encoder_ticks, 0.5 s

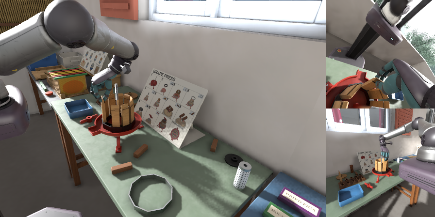R joints 47 67 71 94 -30 90 -132, 422 20 219, -1 14 -99, -95 31 5, 2, tips 15 37 124, 24 53 125, 6 54 125, -10 43 56, -22 42 51. Torso joints 740. Base. Camera 160 -728 569, 56 69 -46, 79 -61 5
2586,2806,2858,3117,1703,3076,549,2,15,37,124,24,53,125,6,54,125,-10,43,56,-22,42,51,740,0,0,2048

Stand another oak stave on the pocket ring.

2544,2802,2838,3105,1695,3078,584,0,19,58,115,21,42,121,5,44,120,-10,43,56,-21,41,52,740,0,0,2048
